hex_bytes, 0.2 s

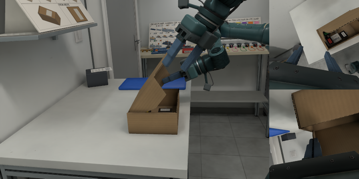R 99 274 931, -90 38 20, -22 -2 -97, 2. L 100 150 654, -56 81 16, 70 37 61, 68. Base. Camera 387, -2 31 95, 100 8 0

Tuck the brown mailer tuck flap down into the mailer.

800800800800800800FFB8B37A97396CD6E2A93626800800800
